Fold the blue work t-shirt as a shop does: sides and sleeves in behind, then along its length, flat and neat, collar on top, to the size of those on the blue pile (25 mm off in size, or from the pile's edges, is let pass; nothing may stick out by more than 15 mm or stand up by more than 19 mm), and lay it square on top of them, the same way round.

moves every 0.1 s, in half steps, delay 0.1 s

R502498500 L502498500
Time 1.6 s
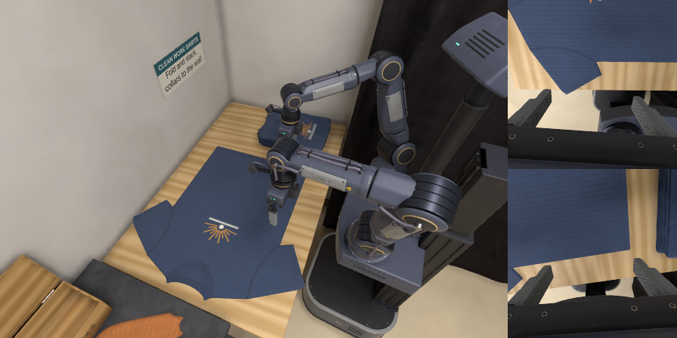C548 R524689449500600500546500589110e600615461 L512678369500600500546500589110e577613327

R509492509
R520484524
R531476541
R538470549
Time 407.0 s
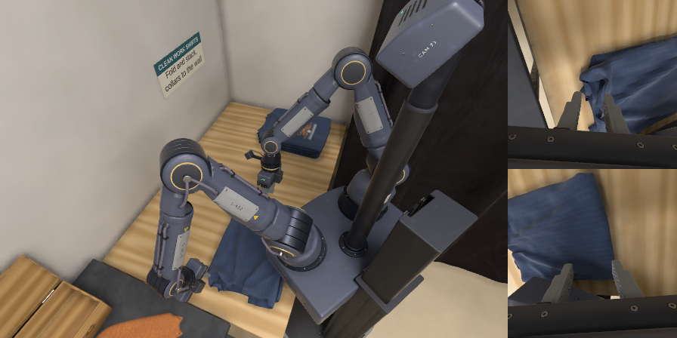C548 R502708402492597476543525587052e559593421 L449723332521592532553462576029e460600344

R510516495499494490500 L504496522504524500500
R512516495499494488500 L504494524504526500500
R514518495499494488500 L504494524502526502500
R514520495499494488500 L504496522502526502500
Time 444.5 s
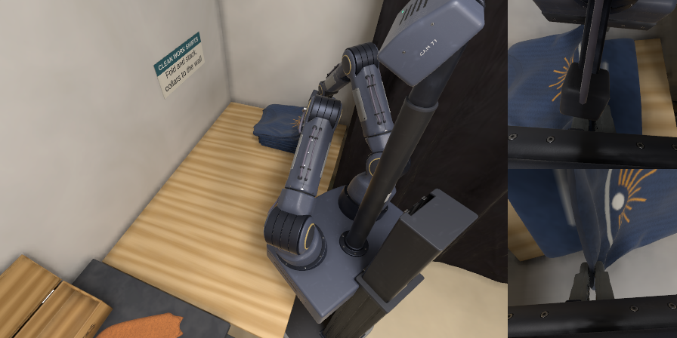C548 R570710542498584555410475536007e577605455 L558710512509570571590526464006e542621409

R515516489498500496500 L519516489498500496500
R519520487498500494500 L519520489498502494500
R521522488496502494500 L519524487498502494500
R521524490496502494500 L517526489498500494500
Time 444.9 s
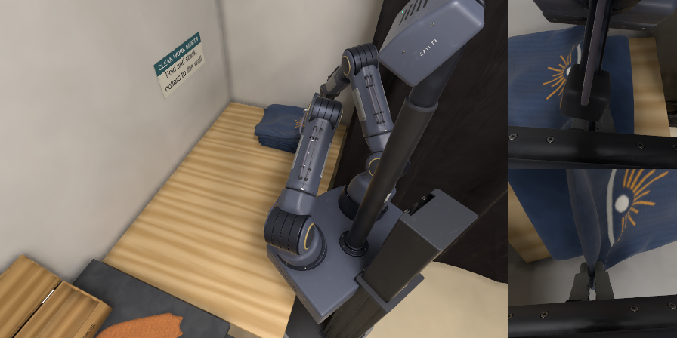C548 R573713541500584554410477536007e576606456 L561713511510570571590523464006e543622410

R521526490498502494500 L521526490498500494500
R521528490498500494500 L519528489496502494500
R519528489498500494500 L517528489496502494500
R517526491498500494500 L515524491498502494500
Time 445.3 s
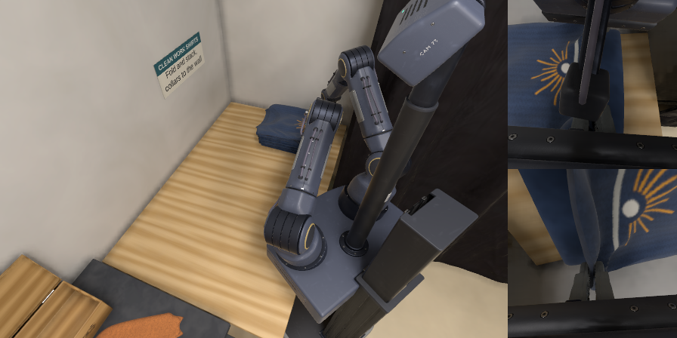C548 R577720539504585552409482537007e575609458 L565720509514571569591518463006e544626411

R513522491498502496500 L513522491
R509518493 L509518493498500496500
R506512494498500498500 L506514494
R504508494 L504510496
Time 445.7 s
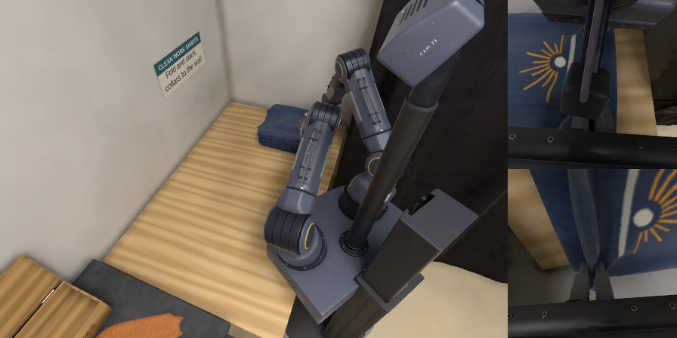C548 R580725538507586551409485538007e573612460 L568724508517571568591516462006e544628413

R502504496500500498500
R502500496
L500500496
hold
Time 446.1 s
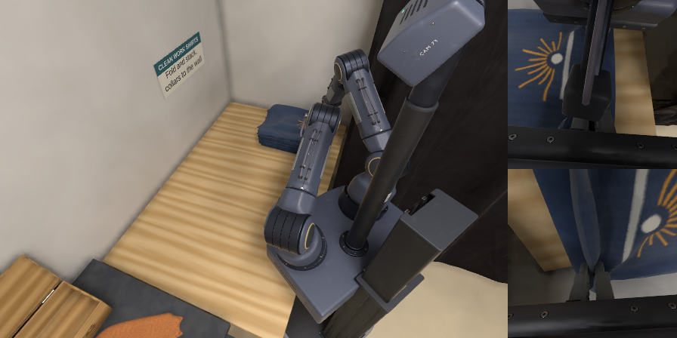C548 R581727537508586551409486538007e573613461 L569726508517571568591514462007e545629413

hold
R502500496 L502500496
R504500494 L506500494
R506500494 L508502495
R506500494 L508502495
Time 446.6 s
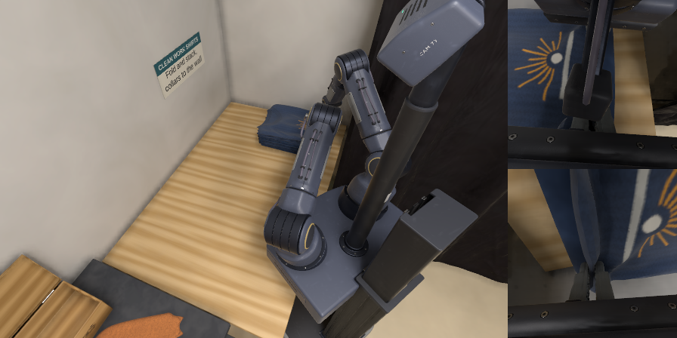C548 R581727537508586551409486538007e573613461 L569726508517571568591514462007e545630413

R504500496
hold
hold
R500498498500500500518 L500500496500500498518
hold
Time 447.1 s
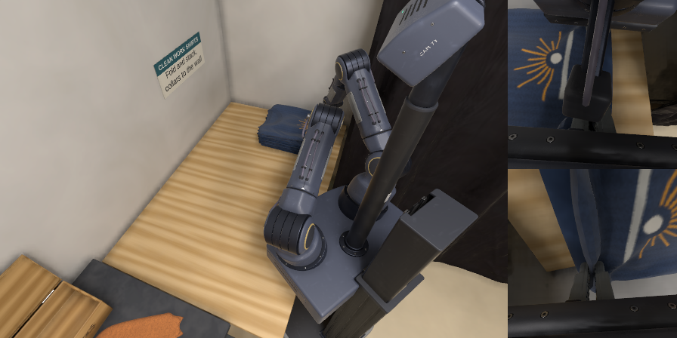C548 R582727537508586551409486538007e574613461 L570727507517571568591515462007e546630413

hold
L502502496498502500500
hold
hold
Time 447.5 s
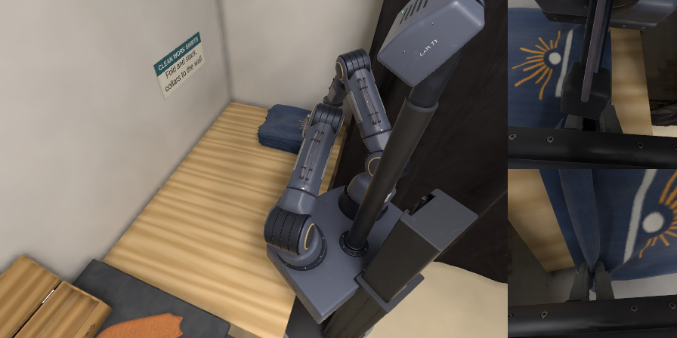C548 R582727537508586551409486538007e574613461 L570727507517571568591514462024e546630413

hold
hold
hold
hold
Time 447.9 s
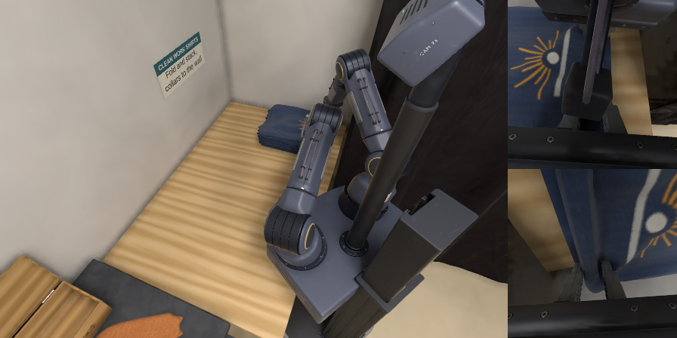C548 R583727537508586551409486538025e574613461 L570727507518571568591514462025e545630413

hold
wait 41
R500496496 L500496496
R501492492 L501492492
R501488488500500498500 L501488490500500498500
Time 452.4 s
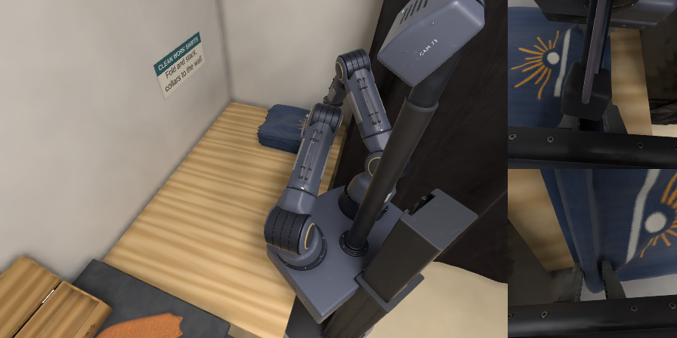C548 R582727537508586551409486538025e574613461 L570727507518571568591514462025e545630413

R501484486 L501484486
R501480484498500498500 L501480484500500498500
R503476482498500498500 L502478480
R500474480 L500474478498500498500
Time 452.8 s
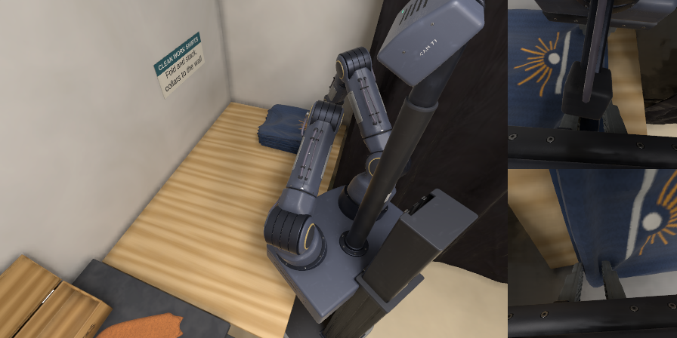C548 R583724535509586550408487538025e573610459 L570724505519571568591513462025e545627411

R498470476500500498500 L496472476498500498500
R494468475500500496500 L494468477
R494468475 L494468477500500498500
R492466477 L492466477
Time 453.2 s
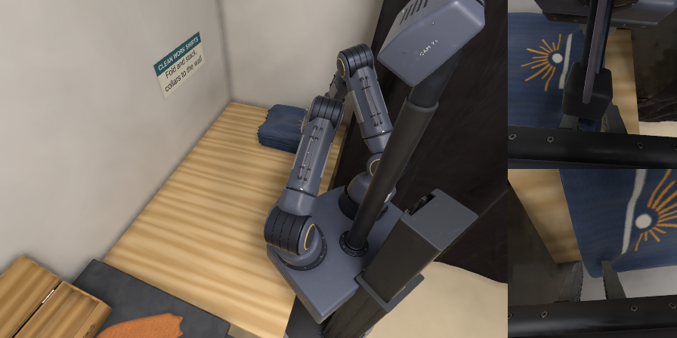C548 R582718530510586550408489538025e572606454 L570718500519571567592511462025e544620408

R490466479 L490464479
R485466483 L487466483
R485468485 L485468485
R483468489 L483470487
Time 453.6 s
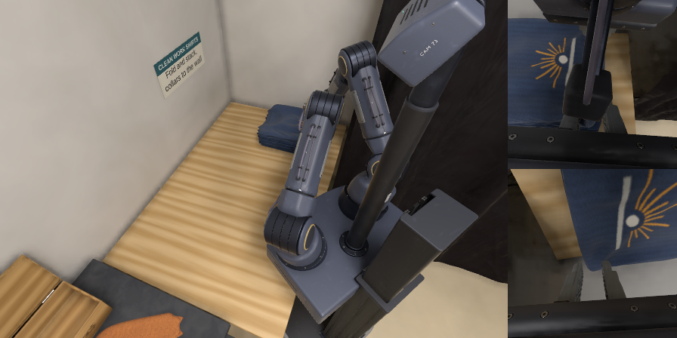C548 R580711526511586550408489538025e571601447 L568711497520571567592511462025e541614405

R483470491e486490477 L481470488
R483474491 L483474493
R485478493 L485480493
R488482495 L488482495
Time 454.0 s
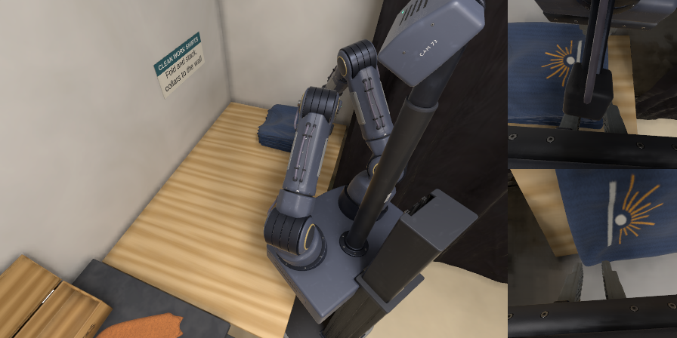C548 R577706525511586550408489538025e569598442 L564706495520571567592511462025e537609402

R490486497 L490486495
R492490497 L492490497
hold
R498496496 L498496498
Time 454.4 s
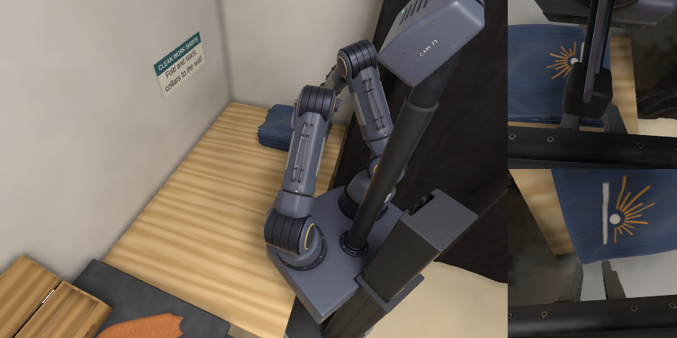C548 R575704524511586550408489538025e568597440 L562704495520571567592511462025e535607401

hold
hold
R494494500 L500500496498500500488
R488490499498500500500
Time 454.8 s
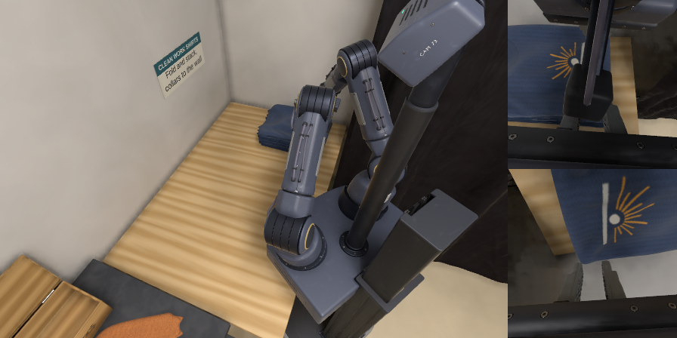C548 R575703524511586550408489538025e568597440 L562703495520571567592511462025e534607401

R482484501 L498500498498500500500
R476480500 L498500498496500502500
R470474502 L500502498494498502500
R466472503498500502500 L502504496492498501500
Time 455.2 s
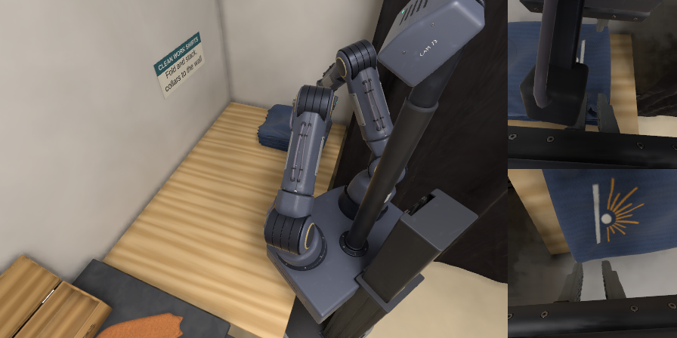C548 R571701525511587549408490538025e567597438 L562704495520573566592510461013e533607401

R459468505 L502506496490500501500
R457466505 L500508498490500501500
R454462504498500500500 L500510498490500503500
R452460504 L500512496488498503500
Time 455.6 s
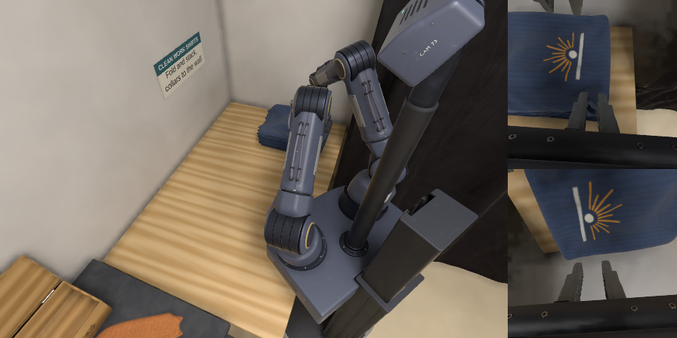C548 R562694526510587548408489538025e565596436 L563706495518578560592508461013e532608403

R449458506498500502500 L500514498486498503500
R449460506 L500516498486498503500
R449460506498500502500 L502518498486500503500
R450460504 L500520498486500503500
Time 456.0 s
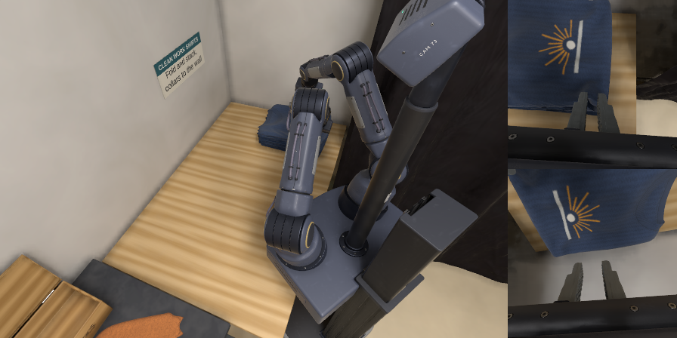C548 R552686528509588546408489539025e563596434 L563709495516584552592506462013e532611406

R452460504498498500500e480508498 L498524498484500503500
R456464504 L500526496484500501500
R459466505498500502500 L500528496484498501500
R462470503 L500532498486498501500
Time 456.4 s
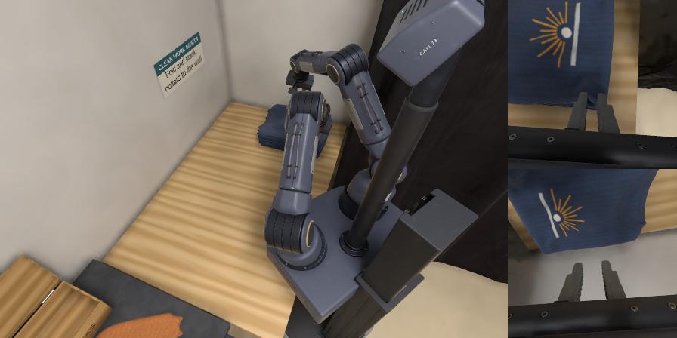C548 R542678529509589545408490538025e560597433 L563715495515590542592503461013e531616410

R470474502 L502532498488500501500
R474478502 L500532496488500501500
R480482500 L498528496490500501500
R486486499 L500528496492500501500
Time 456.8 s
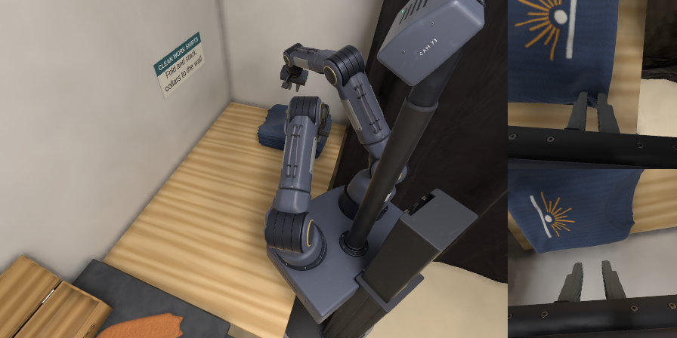C548 R536673530508589544408489538025e558598433 L563722495514594533592500462013e531623414

R492492497498500500500 L500526496496500502500
R496496498 L500524496498500502500
R498498498500500500500 L500520496498500502500
L500516496
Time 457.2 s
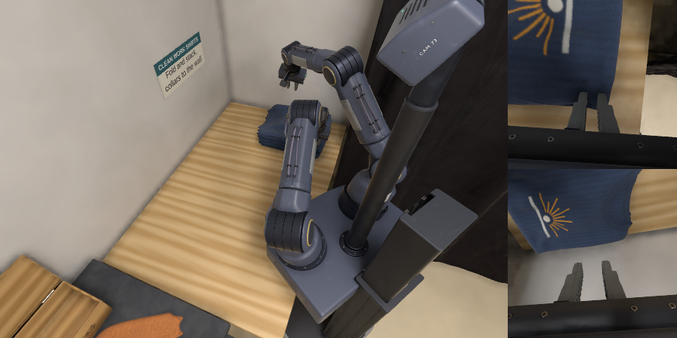C548 R535672531508590543408490538025e557599434 L563727494513595530592500462013e531627416

L498510498
L498506498
hold
hold
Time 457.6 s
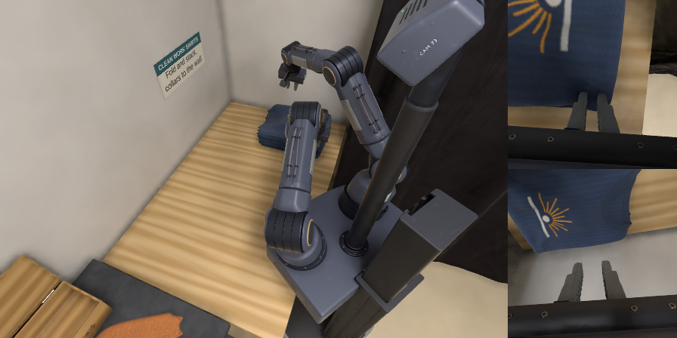C548 R534672531508590544408490538025e557599434 L563729494512595529592500462013e532629417

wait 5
L500500498
hold
hold
hold
hold
L500502498
L500504498
L498506498
L498504498
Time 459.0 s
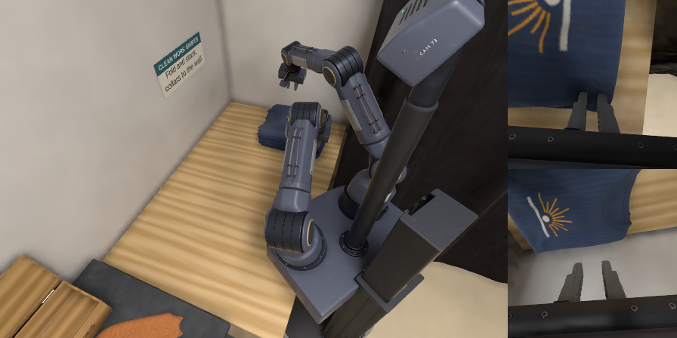C548 R534672531508590544408490538025e557599434 L563730494512595529592500462013e532630417

L498504498
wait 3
L500498498
L498490498
L498482498502500500500
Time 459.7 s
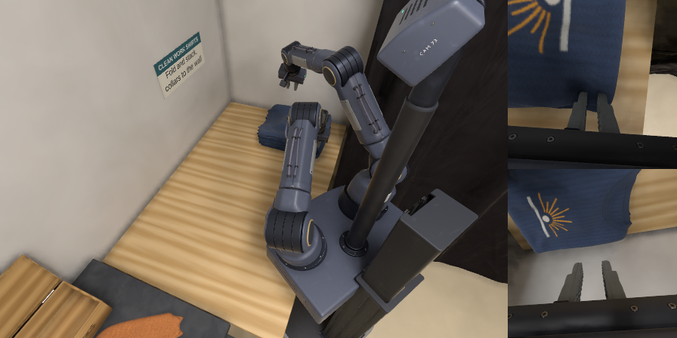C548 R534672531508590544408490538025e557599434 L563730494512595529592500462013e532630417

L498474496
L500468494504500498500
L498466496506500496500
L498466496510500497500
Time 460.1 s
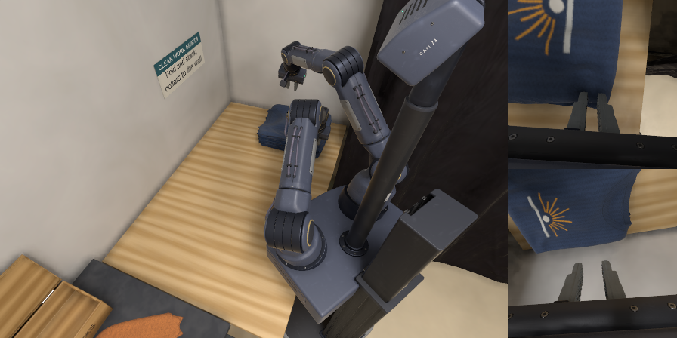C548 R534672531508590544408490538025e557599434 L563725494513594531592500462013e531626416

L498468496514500497500
L498468494516502495500
L494470494518502495500
L493472493518500495500
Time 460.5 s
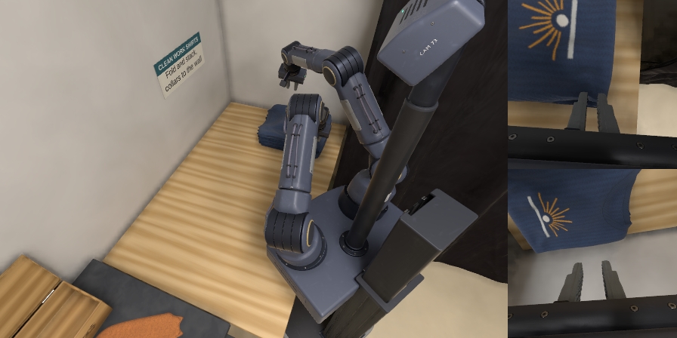C548 R534672531508590544408490538025e557599434 L563719494516590540592501461013e530619412

L493474491518500495500
L495478492519500493500
L493480491519500493500
L493480491516500495500
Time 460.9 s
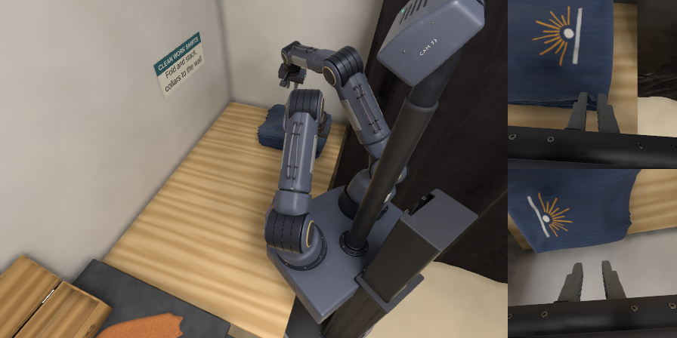C548 R534672531508590544408490538025e557599434 L562714493518584551592503461013e529613408

L493482489516500495500
L493484489514500495500
L491488489512502497500
L493488491510502497500
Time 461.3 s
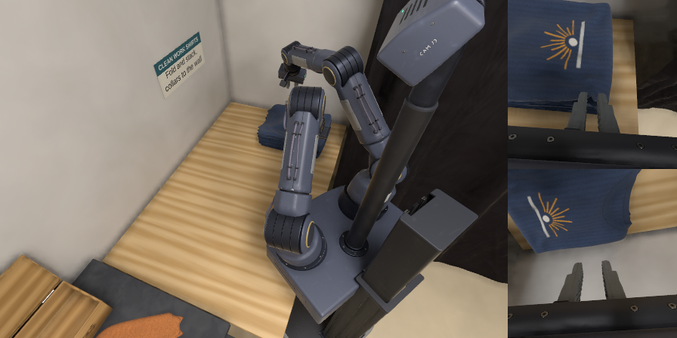C548 R534672531508590544408490538025e557599434 L560711491522576561592504462013e529609405

L494492494510500497500
L496494496
L496496496504500498500
hold
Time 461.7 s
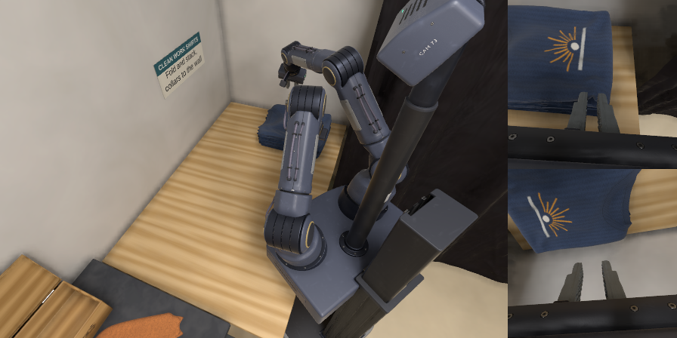C548 R534672531508590544408490538025e557599434 L559709490523573565592505462013e529607403

L498498496502500500500
hold
hold
L496500500498500500532
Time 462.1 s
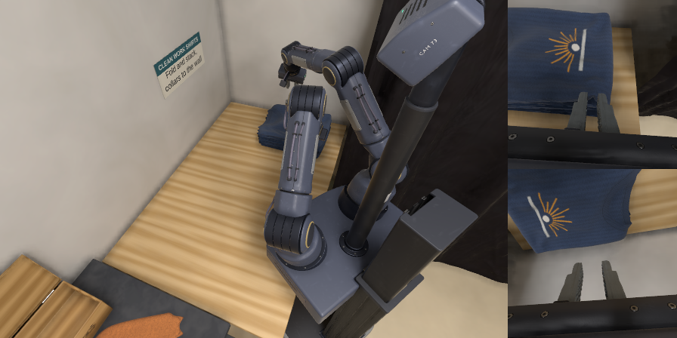C548 R534672531508590544408490538025e557599434 L559709490523572566592505462013e529607403

L490500503
L481500509496500502500
L477498510494500502500
L471498514492500501500
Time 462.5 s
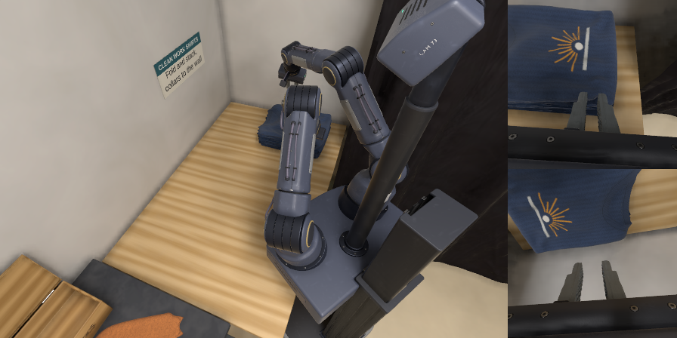C548 R534672531508590544408490538025e557599434 L556710491523573564592505462021e526608404

L465500517490500501500
L460500519488500503500
L456502523488500503500
L452502524486500503500
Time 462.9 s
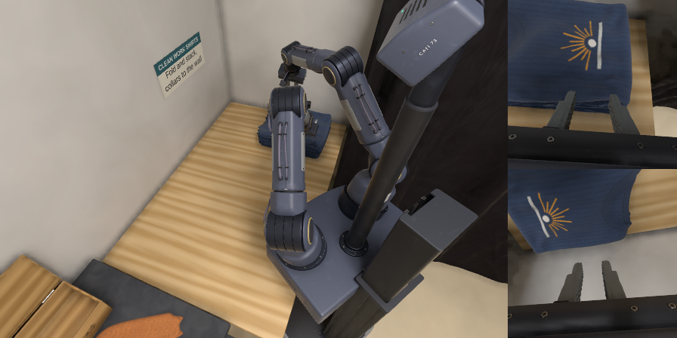C548 R534672531508590544408490538025e557599434 L550710495522578559592503461045e517610407

L448502526486498503500
L444502528484500505500
L443502530484500505500
L441502531484500503500
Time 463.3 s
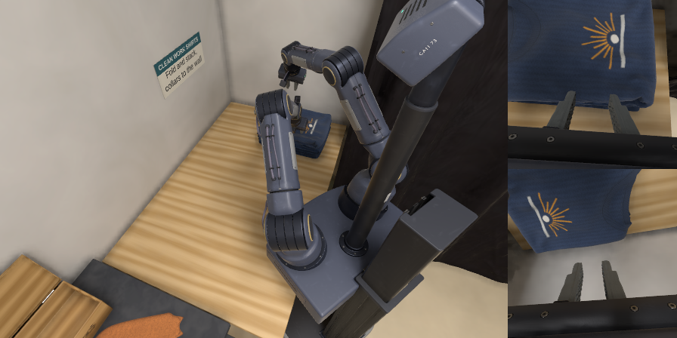C548 R534672531508590544408490538025e557599434 L537711502519585548592501461045e507615411

L439506531486500505500
L433512535486500505500
L435516537488500505500
L441522533488498505500
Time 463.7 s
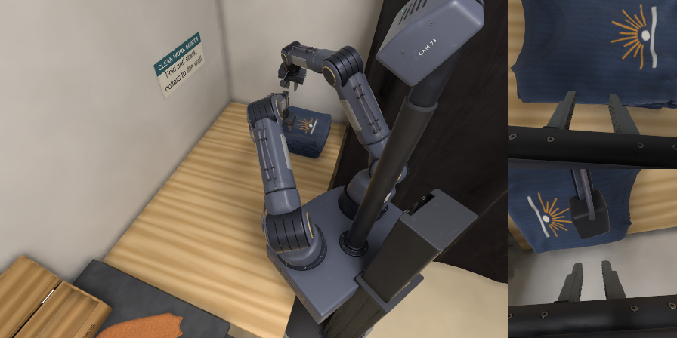C548 R534672531508590544408490538025e557599434 L526712508517590540592500461045e501624415

L456526525490498505500
L475530512492500503500
L488532503496500504500
L498536500
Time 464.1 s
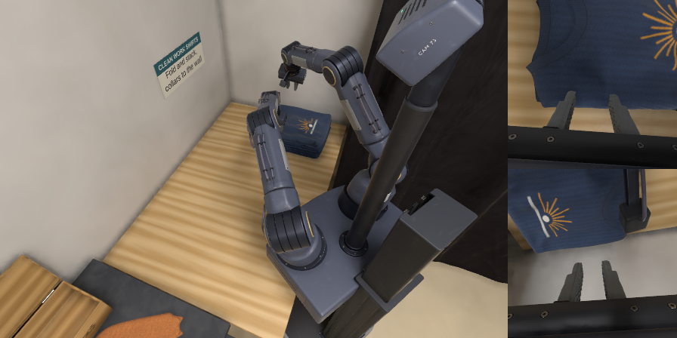C548 R534672531508590544408490538025e557599434 L516718513514594532592499461045e500636421

L500538498
L498536498
L500532496
L500524498
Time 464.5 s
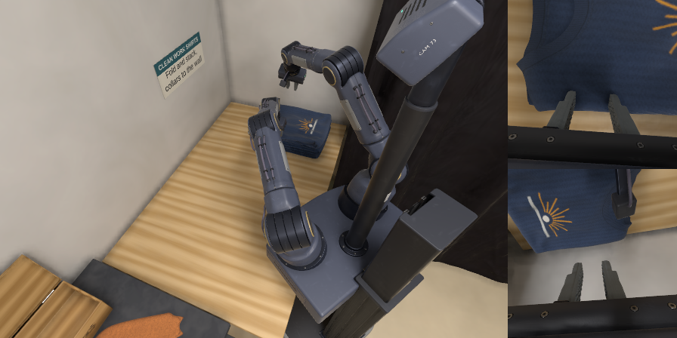C548 R534672531508590544408490538025e557599434 L516726514513594532592500462045e501641422

L500518496
hold
hold
hold
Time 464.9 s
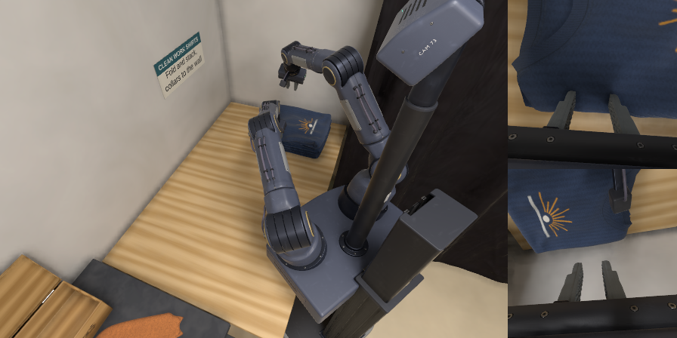C548 R534672531508590544408490538025e557599434 L516729514513594532592500462045e501643423

L500496498
L500488498
L500476496
L500466496
L500460498
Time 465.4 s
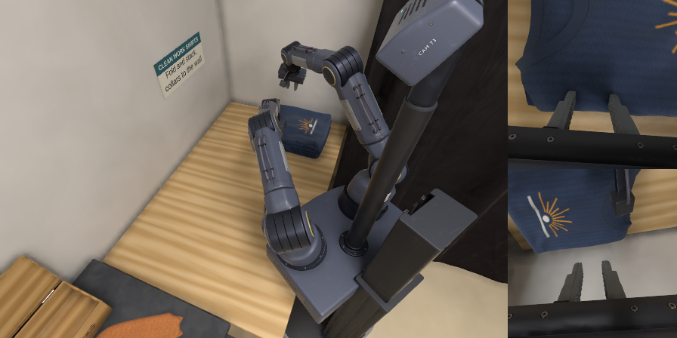C548 R534672531508590544408490538025e557599434 L516727514513594532592500462045e501642423

L502460498
L510464495
L521470490
L540478481
